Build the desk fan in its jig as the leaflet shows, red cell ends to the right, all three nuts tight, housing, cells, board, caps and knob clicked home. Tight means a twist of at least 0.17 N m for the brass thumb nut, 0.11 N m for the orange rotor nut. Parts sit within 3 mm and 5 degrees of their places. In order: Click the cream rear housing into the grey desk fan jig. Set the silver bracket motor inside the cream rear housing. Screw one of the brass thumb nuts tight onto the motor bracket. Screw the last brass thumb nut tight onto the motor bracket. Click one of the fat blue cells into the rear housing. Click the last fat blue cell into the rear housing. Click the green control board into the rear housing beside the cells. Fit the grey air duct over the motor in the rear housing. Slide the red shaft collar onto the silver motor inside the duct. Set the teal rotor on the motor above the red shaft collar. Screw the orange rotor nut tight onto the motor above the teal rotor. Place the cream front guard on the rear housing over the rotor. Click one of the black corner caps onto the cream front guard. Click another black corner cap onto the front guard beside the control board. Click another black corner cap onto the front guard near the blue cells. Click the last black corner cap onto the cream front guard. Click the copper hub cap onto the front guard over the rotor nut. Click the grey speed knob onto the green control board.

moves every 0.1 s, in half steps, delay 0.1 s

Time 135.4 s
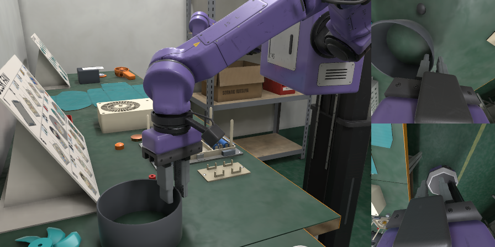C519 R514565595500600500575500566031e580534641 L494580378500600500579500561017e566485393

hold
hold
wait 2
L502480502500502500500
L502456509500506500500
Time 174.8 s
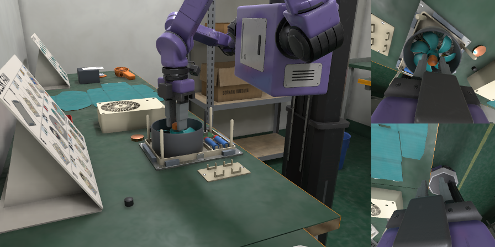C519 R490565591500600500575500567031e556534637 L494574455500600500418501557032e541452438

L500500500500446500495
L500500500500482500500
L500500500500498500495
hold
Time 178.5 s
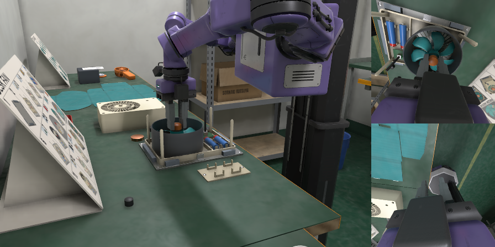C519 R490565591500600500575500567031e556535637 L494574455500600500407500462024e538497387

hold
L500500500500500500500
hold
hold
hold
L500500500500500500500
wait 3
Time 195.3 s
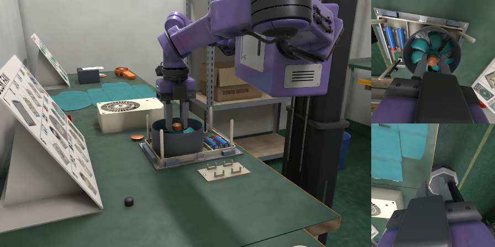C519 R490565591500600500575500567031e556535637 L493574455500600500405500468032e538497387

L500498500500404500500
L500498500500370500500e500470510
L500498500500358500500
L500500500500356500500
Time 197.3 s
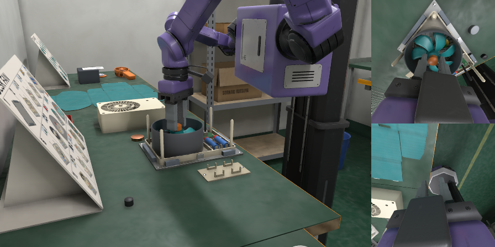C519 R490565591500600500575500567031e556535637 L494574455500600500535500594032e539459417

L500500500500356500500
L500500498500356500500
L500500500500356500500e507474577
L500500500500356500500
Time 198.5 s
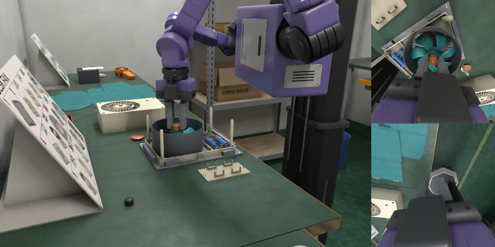C519 R490565591500600500575500567031e556535637 L494574455501600500404500529025e541452441

L498498500500510500500
L500498500500548500500
L500498500500594500500e496510446
L500498500500628500500
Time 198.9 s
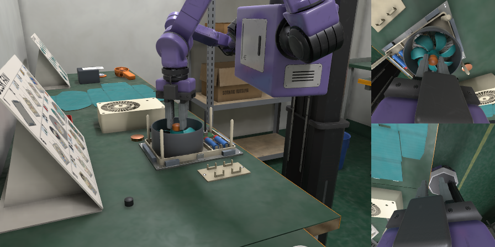C519 R490565591500600500575500567031e556535637 L494574455501600500410501543025e541452438

L500498500502640500500
L500498500502644500500
L500498500502644500500e493534412
L500498500500644500500
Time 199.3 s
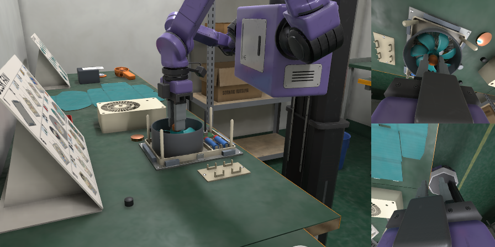C519 R490565591500600500575500567031e556535637 L494574455500600499472501596025e540456424

L500498500500642500500e493546412
L500498500500642500500
L500498500500642500500
L500498500500642500500e498556430
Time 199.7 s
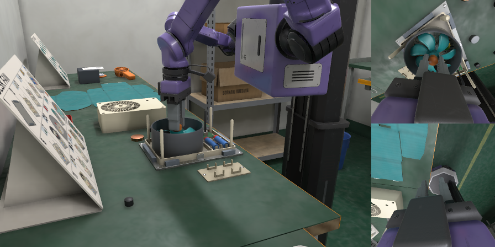C519 R490565591500600500575500567031e556535637 L494574455500600499554501584025e539464410

L498498500500642500500
L498498500500642498500
L498498500500644500500
L498498500502644500500e501554453
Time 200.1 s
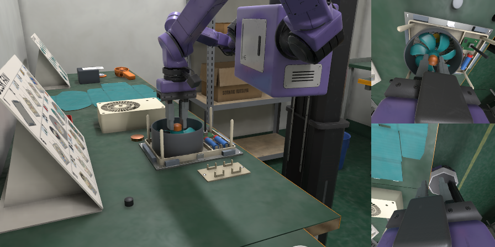C519 R490565591500600500575500567031e556535637 L494574455500600500599500514025e538473400

L498498500502644500500
L498498500502642500500e501554461
L498498500500642500500
L498498500500642500500
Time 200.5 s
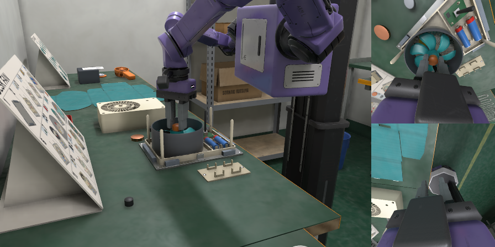C519 R490565591500600500575500567031e556535637 L494574455500600500575500434025e538482394

L498498500500644502500e499544475
L498498500502644500500
L500498500502636500500
L502498500500596500506
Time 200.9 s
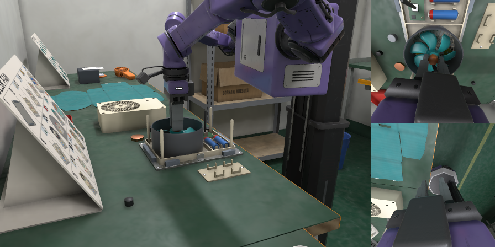C519 R490565591500600500575500567031e556535637 L493574455500600500500500400025e538490390

L502500498500552500500
L502500498
hold
hold
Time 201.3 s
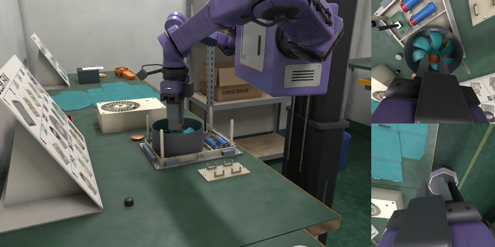C519 R490565591500600500575500567031e556535637 L493574455500600501468501405025e538491389

hold
hold
L500500498500500500500
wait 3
L500500498500500500510
L500500498500500500507
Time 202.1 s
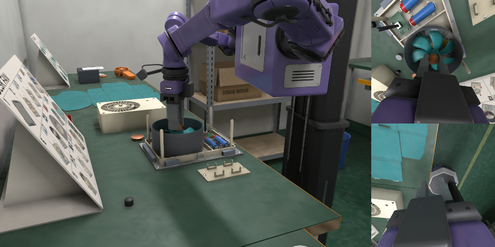C519 R490565591500600500575500567031e556535637 L493574455500600501468500405035e538491389

hold
hold
L502492502
L502474502
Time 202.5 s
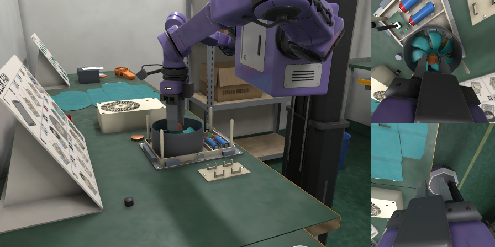C519 R490565591500600500575500567031e556535637 L493574455500600501468501405032e538491389

L496458507498492500500
L485454521498476500500
L468462540500458500500
L452478559500438500500
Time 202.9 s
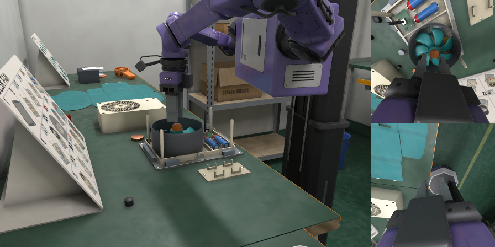C519 R490565591500600500575500567031e556535637 L491567458500600500479500402032e537486393

L443492571500426498497e437468576
L437498578500420500500e435472586
L437500580502418500500
L437500580502418502500
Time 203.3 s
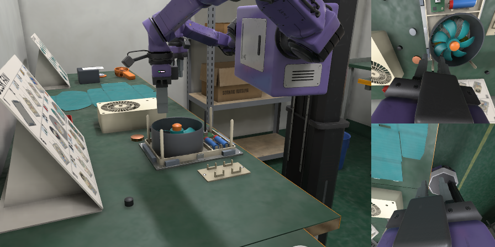C519 R490565591500600500575500567031e556534637 L481566471501600500524500403029e526480407

L437500578502416502500
L437500578500416502500
L435500577500416500497
L435500579500418500500e465504599
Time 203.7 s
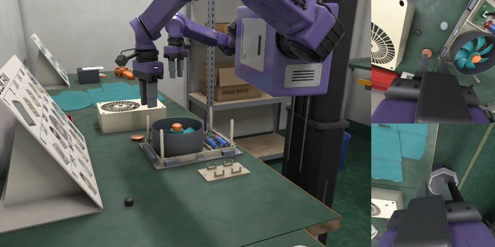C519 R490565591500600500575500567031e556534637 L470565484500600500568500427026e518477425

L435502577502418500500
L437502578502418502500
L437500578502418502500
L437500578500418502500
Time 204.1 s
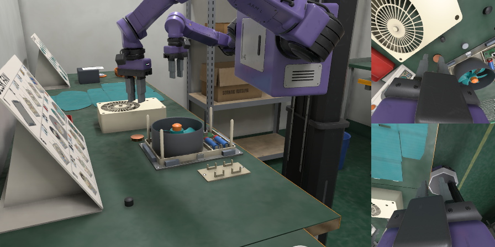C519 R490565591500600500575500567031e556534637 L459566498500600500595500468026e513479442

L437500578500418500497
L436502576500418502500
L441500569500426502500e484570587
L453500555500440502500e488572563
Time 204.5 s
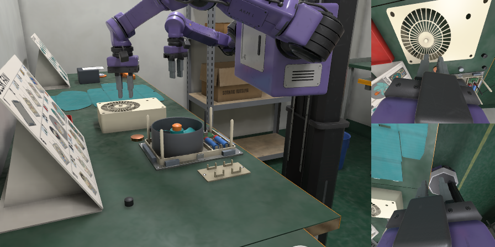C519 R490565591500600500575500567031e556534637 L449566509500600500599500510023e511485456

L467500538502458500500e489562540
L481502518502476500500
hold
L498500500500498502500
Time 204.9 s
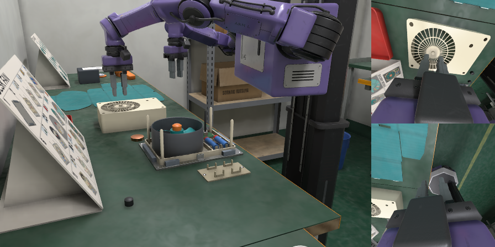C519 R490565591500600500575500567031e556535637 L444566516500600500594500534023e509496466

hold
hold
L500516500
L502534500
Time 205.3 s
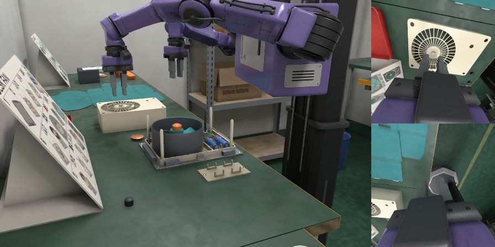C519 R490565591500600500575500567031e556535637 L444566516500600500594500534023e509496466

L502546500e493524496
L502546498e490530491
L500538498
L500528498
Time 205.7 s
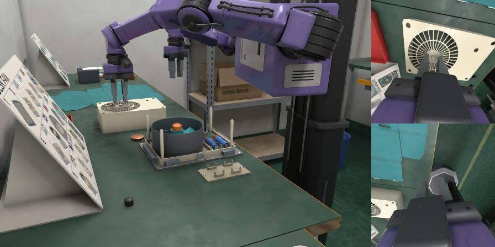C519 R490565591500600500575500567031e556535637 L444574516500600500594500534023e508500465

L500516500
hold
hold
L500504500500500500477
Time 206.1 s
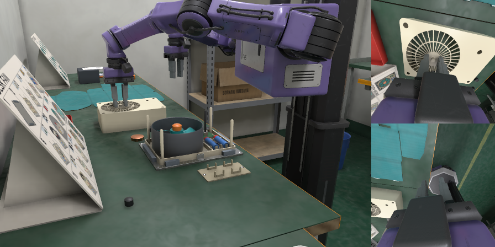C519 R490565591500600500575500567031e556535637 L444575516500600500594500534023e508501465

hold
hold
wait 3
L502482498
L506460491
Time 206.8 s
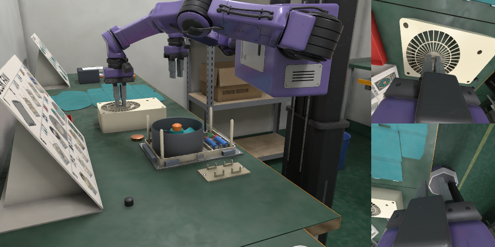C519 R490565591500600500575500567031e556535637 L444575516500600500594500534011e508501465

L524434468
L548422443
L565420421
L576424411e538396390
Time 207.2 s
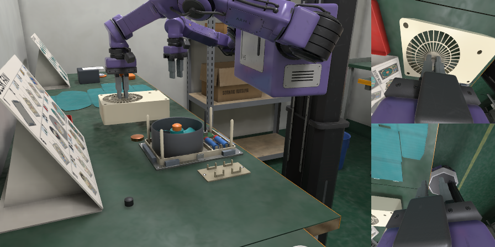C519 R490565591500600500575500567031e556535637 L450564508499600500594501534011e511486454

L577428405500498498500
L579430405
L580438403
L584446400498498498500
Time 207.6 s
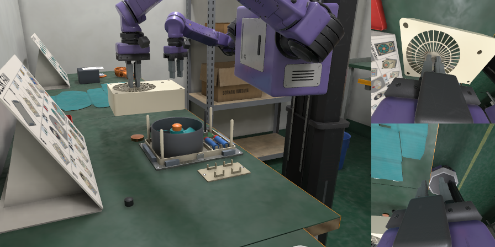C519 R490565591500600500575500567031e556534637 L463552492498600500594501535011e520470435

L585462396e575456398
L588476393e577470397
L589488391498498498500e581482395
L589492391
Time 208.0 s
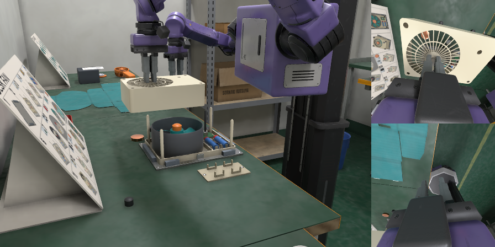C519 R490565591500600500575500567031e556535637 L478547474498600500593501535011e534464417

L585494396
L579496405498498498500
L562506428
L539516454
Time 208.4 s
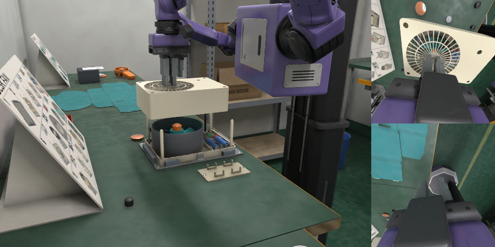C519 R490565591500600500575500567031e556535637 L492546458499600500593501537011e549464402

L519516478
L506510491500500498500
hold
hold
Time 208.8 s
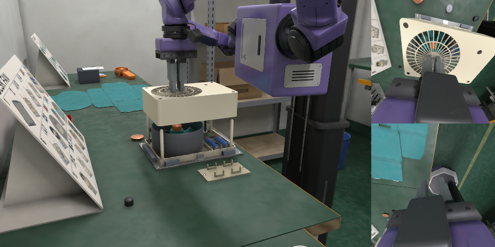C519 R490565591500600500575500567031e556534637 L494548455500600500593500537011e551465400

hold
L500512498500498500500e493508496
L498528498e487512495
L500546498e480516497
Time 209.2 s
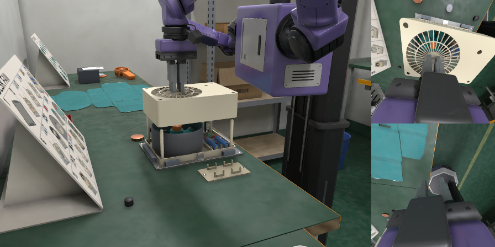C519 R490565591500600500575500567031e556534637 L494550455500600500593500537011e550466399

L500554498e475516501
L500558498e473516502
L500558500e473516502
L500552500e474514504
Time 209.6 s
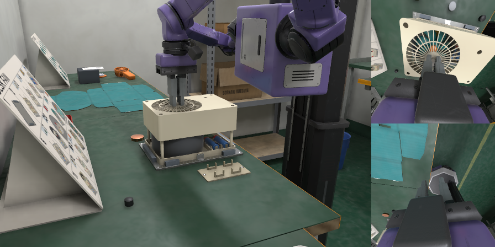C519 R490565591500600500575500567031e556534637 L494560454500600500593500537011e545468399

L502542500e479514503
L502530500
L502520500
L500516500
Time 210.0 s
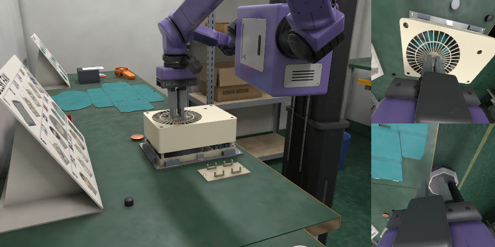C519 R490565591500600500575500567031e556534637 L494567454500600500593500537011e542470400

L500514500
L500514500
L500514500
hold
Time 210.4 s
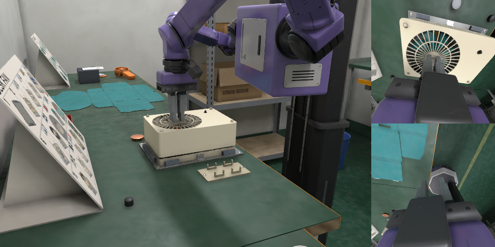C519 R490565591500600500575500567031e556534637 L494569454499600500593501537011e541471400

hold
hold
hold
L500502500500500500510
L500502500500500500509
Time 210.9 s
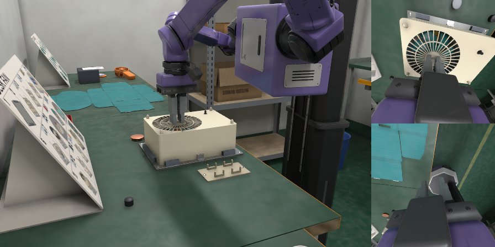C519 R490565591500600500575500567031e556534637 L494570454500600500593500537017e541471400

hold
hold
L500490500
L500474502
L493462513
